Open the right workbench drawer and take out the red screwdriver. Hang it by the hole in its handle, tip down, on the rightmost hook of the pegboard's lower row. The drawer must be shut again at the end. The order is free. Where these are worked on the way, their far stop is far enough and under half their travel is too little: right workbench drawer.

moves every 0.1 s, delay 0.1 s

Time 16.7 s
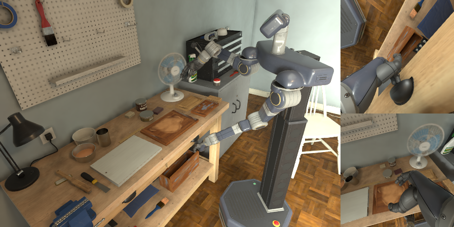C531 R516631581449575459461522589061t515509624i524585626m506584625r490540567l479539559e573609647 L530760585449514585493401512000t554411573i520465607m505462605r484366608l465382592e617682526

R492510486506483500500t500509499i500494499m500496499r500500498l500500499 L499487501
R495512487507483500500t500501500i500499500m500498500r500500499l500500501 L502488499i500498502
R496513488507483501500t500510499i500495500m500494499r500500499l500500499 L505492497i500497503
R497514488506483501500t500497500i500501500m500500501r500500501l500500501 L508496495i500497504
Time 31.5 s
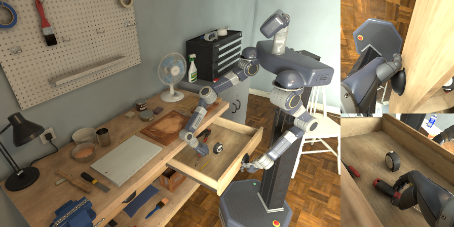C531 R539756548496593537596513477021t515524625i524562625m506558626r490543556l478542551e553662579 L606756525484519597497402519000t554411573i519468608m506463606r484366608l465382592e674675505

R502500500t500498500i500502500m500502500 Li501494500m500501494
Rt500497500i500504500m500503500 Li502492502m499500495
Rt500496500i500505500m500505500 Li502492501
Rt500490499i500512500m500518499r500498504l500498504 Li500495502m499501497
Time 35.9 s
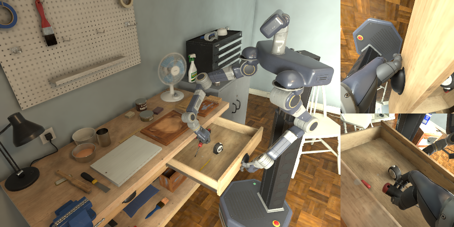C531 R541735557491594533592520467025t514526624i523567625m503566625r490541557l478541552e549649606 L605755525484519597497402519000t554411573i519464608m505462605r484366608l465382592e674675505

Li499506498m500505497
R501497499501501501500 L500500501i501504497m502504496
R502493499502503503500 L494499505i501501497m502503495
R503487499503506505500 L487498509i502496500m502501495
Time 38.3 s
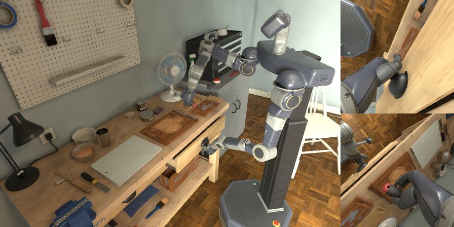C531 R522667572510573567439558446025t514526624i523567625m503566625r490543556l478542551e555600625 L545756573460515590494401514000t554411573i520463607m505463604r484366608l465382592e610694474

R480472518496523515500e506507512 L472497520501493500500i501495505m500499501e477494523
R481471518496523516500e505507511 L477496516501494500500i500499504e484495522
R481472518495523516500e505506510 L481496513501495500500i500502502e488495520
R481473518494523516500t504542480i497477491m502477488e505504508 L483496512501495501500i500504500e491496519
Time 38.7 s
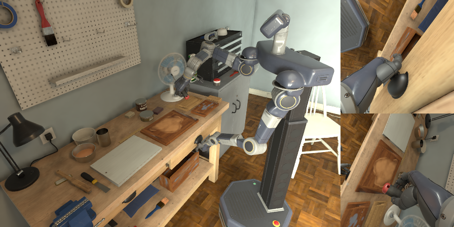C531 R513654580514581558412537470025t514526624i523567625m503566625r490543556l478542551e558603630 L535757580452515586493401513000t554411573i519463608m505462605r484366608l465382592e600692483

R481473518494522517500e504505507 L485494511i500504500e491496516
R480474519494522517500e503505506 L487494510i501501503e490495512
R480475520493521517500t506542480i498479492m496479490e503505505 L489495508i501496505e489495511
R481475520493521517500 L490496507i501492506e490495510
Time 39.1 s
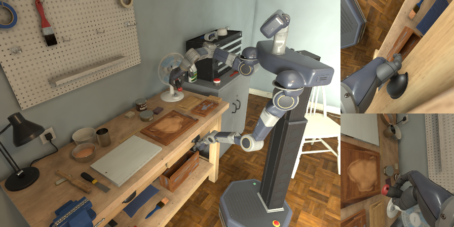C531 R504643589510589545401510501025t510526624i523564624m511566625r490543556l478542551e560605634 L530756584449514585493401512000t554411573i519469607m505462605r484366608l465382592e598691489

R481475520493521517500e503502504 L492497506i501491504e492496509
R481475520492520518500t511542480i497481493m496477489e502505504 L492496506i502491504e492496509
R481476521492520519500 L493495506i504491505
R480478523492520519500 L494496505i503489509
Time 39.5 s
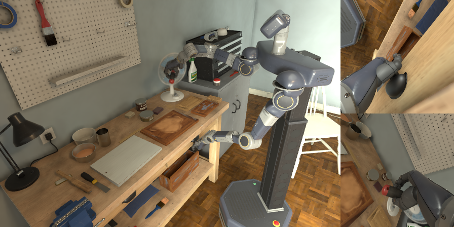C531 R495632598497594533407485533025t511526624i523565625m508567625r490543556l478542551e562606637 L528757585449514585493401512000t554411573i520468602m505462605r484366608l465382592e597690492

R479479522491519519500 L496498502i499487511
R479479522491518519500 L499502500i500488511
R480479523491518520500 L501508500e501499506
R481480523491517520500 L502513500i501490509e500498510
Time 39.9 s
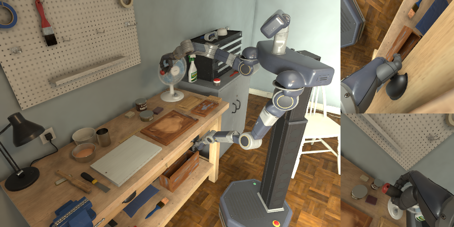C531 R485623608476594524428466561025t514526624i522566625m506566625r490543556l478542551e563607638 L528758585449514585493401512000t554411573i520464604m505462605r484366608l465382592e597690492

R482480524491517520500 L506512496i500493507e504501503
R482480524491517521500 L512509488i500498505e511506492
R482480523491516522500 L520505479i499504501
R483481522491516522500e497505498 L526500470i499506497
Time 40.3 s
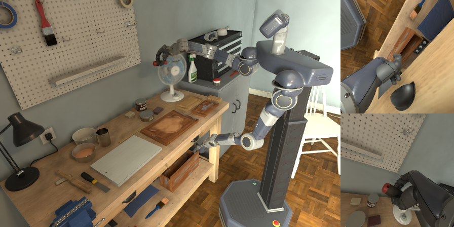C531 R475614620453586521460458582025t515526624i522566625m506566625r490543556l478542551e563608638 L532763581449514585493401512000t554411573i520458612m505462605r484366608l465382592e600691492

R483482523491516522500e497503497 L525493463i499505496
R482482524491515523500 L521488460i500503497
R482483526491514523500 L516485458
R482485527492514524500 L512484456
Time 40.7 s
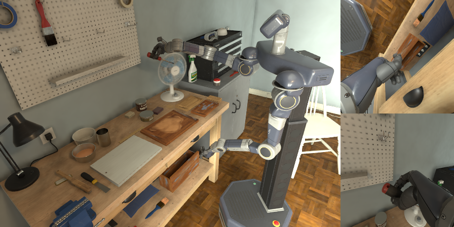C531 R466606631431568524495462592025t515526624i522566625m506566625r490543556l478542551e561610637 L541760564449514585493401512000t554411573i519465608m505462605r484366608l465382592e619696481

R482486528492514524500 L510484458
R482486528492513524500e493504491 L509486463
R484487527493511523500 L507489471
R487489524494510522500 L505493480
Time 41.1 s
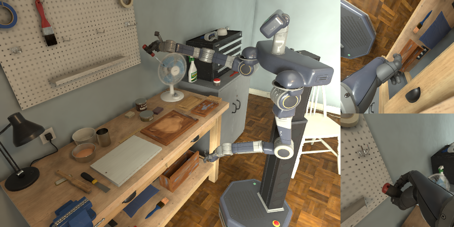C531 R457599645416543534526477594025t515526624i522566625m506566625r490543556l478542551e558613634 L545753547449514585493401512000t554411573i520465608m505462605r484366608l465382592e638696480

R490492521495509518500 L503496490
R492493517496507515500
R495494512497505511500
R497496507498503507500
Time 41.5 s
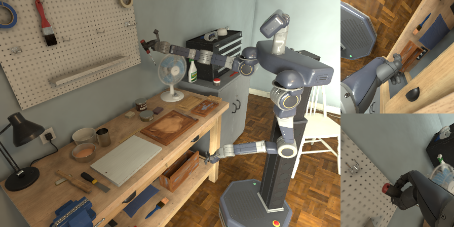C531 R452595655412523542542492591025t515526624i522566625m506566625r490543556l478542551e555615630 L545752543449514585493401512000t554411573i520465608m505462605r484366608l465382592e642695481

R500496503
hold
R502498499
hold
hold
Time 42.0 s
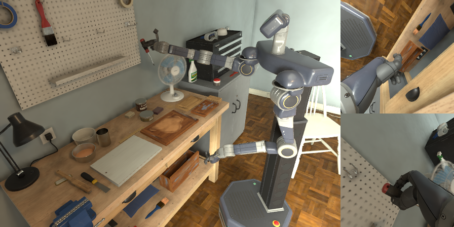C531 R451594657412520544543495590025t515526624i522566625m506566625r490543556l478542551e554615628 L545752543449514585493401512000t554411573i520465608m505462605r484366608l465382592e642695481

hold
R502498498
hold
R502497497500500501500t505542480
R502498498
hold
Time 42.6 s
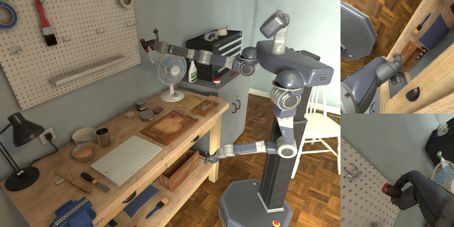C531 R451594656412519544543495590025t514526624i522566625m506566625r490543556l478542551e554615628 L545752543449514585493401512000t554411573i520465608m505462605r484366608l465382592e641695481

hold
R502497499 L501498499
R502493499e500492499 L501494499e499495500
R502487498e500485499 L501488499e499488500
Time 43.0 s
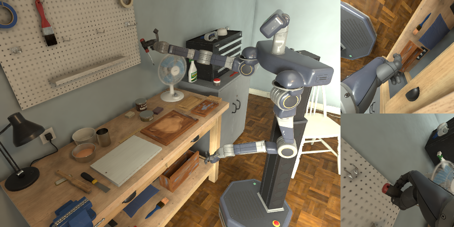C531 R451594656412519544543495590025t514526624i522566625m506566625r490543556l478542551e554615628 L545752543449514585493401512000t554411573i520465608m505462605r484366608l465382592e642695481

R502481499e499481499 L501482499e499482500
R502476499e499478497 L501477499e499480500
R502472498e498477496 L501473499e500480500
R502476498e498479497 L501476500e500480500
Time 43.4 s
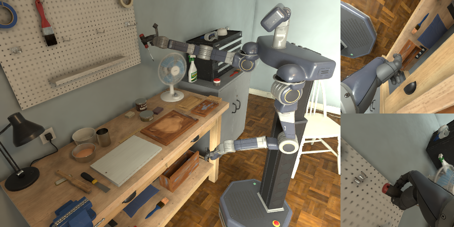C531 R451584656412519544543495590025t514526624i522566625m506566625r490543556l478542551e554607628 L545743543449514585493401512000t554411573i520465608m505462605r484366608l465382592e642688481

R502479499e499480498 L501480500e499480500
R502480500e499480499 L501481499e498480499
R502478499e499479498 L501479499e499480499
R502478499e499480498 L501479499e499480500
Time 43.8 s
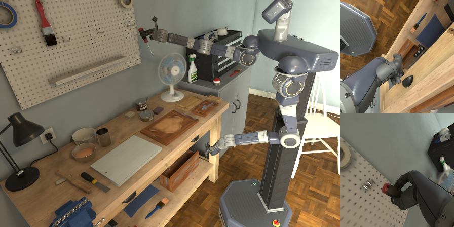C531 R451575656412519544544495590025t514526624i522566625m506566625r490543556l478542551e554597628 L545733543449514585493401512000t554411573i520465608m505462605r484366608l465382592e642679481

R502478498e499480498 L501479499e499480500
R502479499e499480499 L501480499e498480500
R502479499e499480499 L501480499e499480500
R502480499e499481499 L501480500e498480500
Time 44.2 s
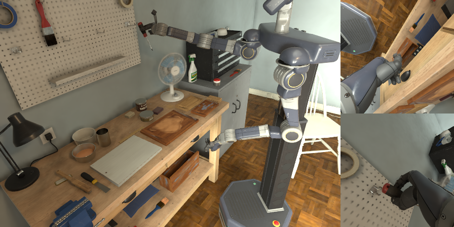C531 R451566656412519544543495590025t514526624i522566625m506566625r490543556l478542551e554588628 L545724543449514585493401512000t554411573i520465608m505462605r484366608l465382592e642670481

R502483498e499482499 L501484500e497480500
R503489498e500487500 L501490499e497485500
R502496499
hold
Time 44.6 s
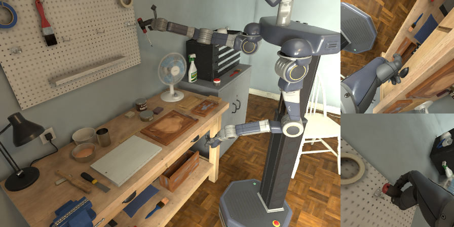C531 R452560656412519544544495590025t514526624i522566625m506566625r490543556l478542551e554581628 L545718543449514585493401512000t554411573i520465608m505462605r484366608l465382592e642661481

hold
hold
hold
R501499499500500501500t504539483i499481494m499479490
R499501500499500502500t503532488i500485495m499482492
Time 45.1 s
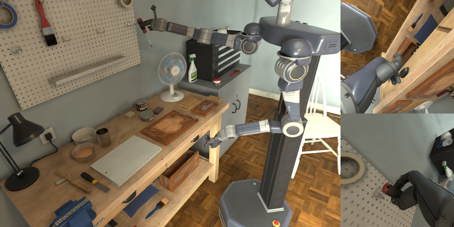C531 R451560656412519544543495590025t514526624i522566625m506566625r490543556l478542551e554581628 L545718543449514585493401512000t554411573i520465608m505462605r484366608l465382592e642661481

R498502500498500502500t502525492i500489497m499486494
R498501501t502520494i500491498m499487495
R500500500499500501500t501518495i500493498m499489495
Rt501516496i500494499m499490496
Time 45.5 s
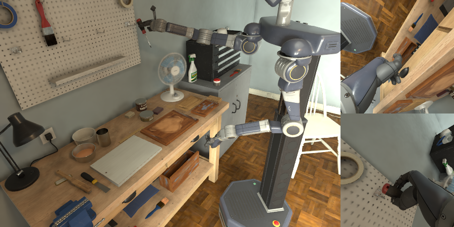C531 R450562657412518543544498590026t514525624i523566625m507566626r490543556l478542551e553581627 L545718543449514585493401512000t554411573i520465608m505462605r484366608l465382592e642661481

Rt501515496i500495498m499491496
Rt501514497i500496499
Rt502513497m500492497
Rt502512497
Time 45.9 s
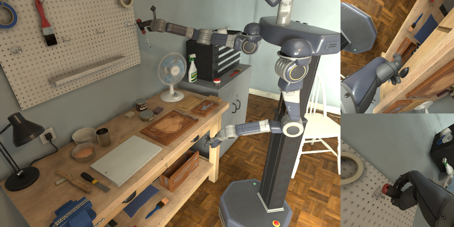C531 R450562657412518543544499590027t513525624i524566625m506566625r490543556l478542551e553581627 L545718543449514585493401512000t554411573i520465608m505462605r484366608l465382592e642661481

R501499499i499497499
R499500500499500500500
R498501501498501501500t501512498
R499500501t501511498m499493498
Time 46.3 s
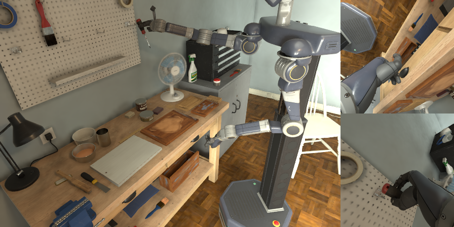C531 R449562658412518543544499590027t514524624i524567625m507566625r490543556l478542551e553581627 L545718543449514585493401512000t554411573i520465608m505462605r484366608l465382592e642661481

R499500501499500501500
R499500501
R500501500
R501502499
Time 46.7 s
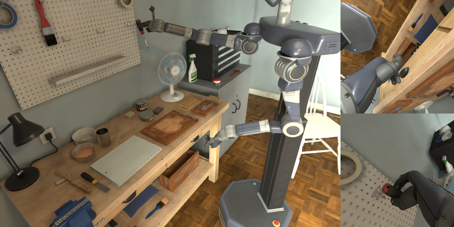C531 R447563659412517543544501590027t514524624i523567625m506566626r490543556l478542551e552581625 L545718543449514585493401512000t554411573i520465608m505462605r484366608l465382592e642661481

R501502499
hold
hold
hold
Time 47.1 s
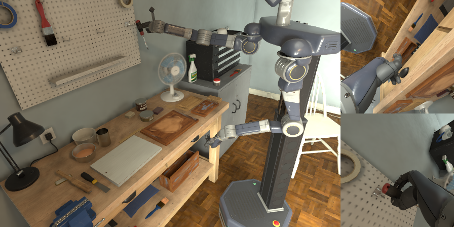C531 R447564659411517543544501590028t514524624i523567625m506566626r490543556l478542551e552582625 L545718543449514585493401512000t554411573i520465608m505462605r484366608l465382592e642661481

hold
Rt501509499i500498500m500495498
Rt500503500i500499500m500498500
Rt500499500i500501500m500501500
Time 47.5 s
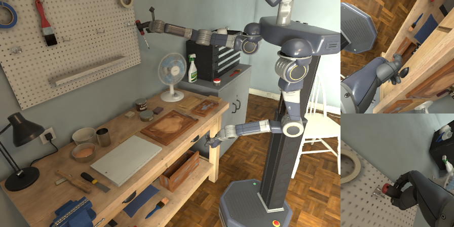C531 R447564659412517543544501590028t514524625i523567625m506566625r490543556l478542551e552582625 L545718543449514585493401512000t554411573i520465608m505462605r484366608l465382592e642661481

Rt500498500i500502500m500502500
Rt500497500i500504500m500503500
Rt500496500i500505500m500504500
Rt501493500i500508500m500510500r500498504l500499504
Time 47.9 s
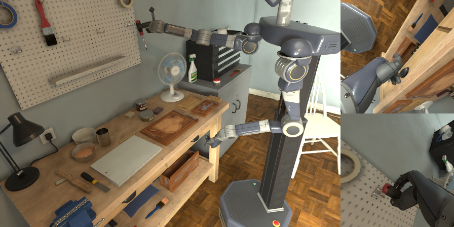C531 R447564659412517543544501590032t514522625i524569625m506568626r490543556l478542551e552582625 L545718543449514585493401512000t554411573i520465608m505462605r484366608l465382592e642661481

Rt501495499r500499504l500499503
Rr500498507l501498506
Ri500502500l500500503
R503499498r500500504l500500503
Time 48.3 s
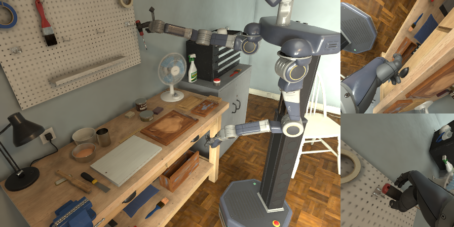C531 R447564659412517543544501590046t515516624i524577625m506578626r490541560l478540554e552582625 L545718543449514585493401512000t554411573i520465608m505462605r484366608l465382592e642661481

R508498496r500500502l500500502
R514498494r500500502
R520499492
R524502490r500500502l501500501
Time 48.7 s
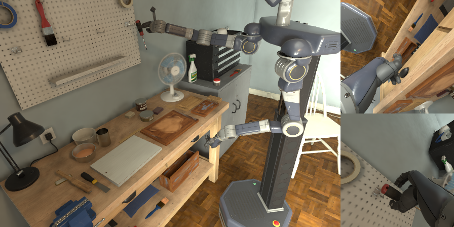C531 R450564658412517543544501590047t515516624i524578625m506578626r490541564l478540558e553582627 L545718543449514585493401512000t554411573i520465608m505462605r484366608l465382592e642661481

R529507487e512510518
R533512485e513511519
R533515485l500499501e514513517
R530514486
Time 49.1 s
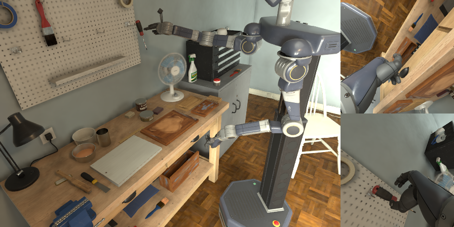C531 R462567652411517543544501590047t515516624i524578625m506578626r490541566l479540559e559587636 L545718543449514585493401512000t554411573i520465608m505462605r484366608l465382592e642661481

R523510489
R516506492
R508503495
hold
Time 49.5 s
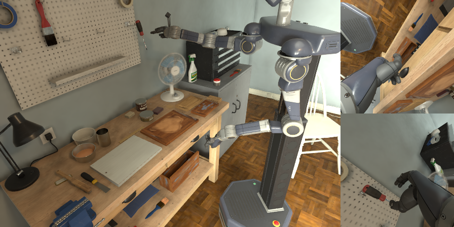C531 R472572647411517543544501590047t515516624i524578625m506578626r490541566l479539560e563592640 L545718543449514585493401512000t554411573i520465608m505462605r484366608l465382592e642661481

R502499499
hold
hold
hold
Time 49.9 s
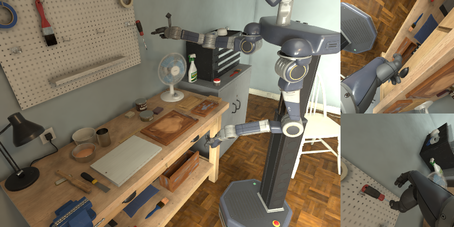C531 R472572647412517543544501590047t515516624i524578625m506578626r490541566l479539560e564592640 L545718543449514585493401512000t554411573i520465608m505462605r484366608l465382592e641661481

hold
hold
hold
hold
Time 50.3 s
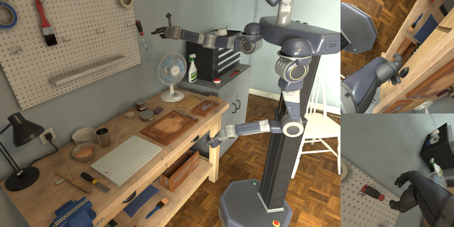C531 R472572647412517543544501590047t515516624i524578625m506578626r490541566l479539560e564592640 L545718543449514585493401512000t554411573i520465608m505462605r484366608l465382592e642661481

hold
hold
hold
hold
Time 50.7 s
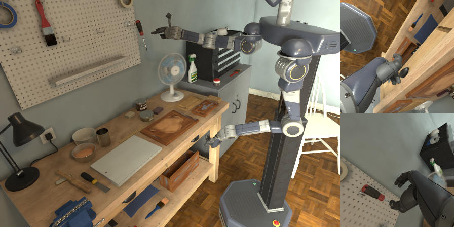C531 R472572647412517543544501590047t515516624i524578625m506578626r490541566l479539560e564592640 L545718543449514585493401512000t554411573i520465608m505462605r484366608l465382592e642661481

done
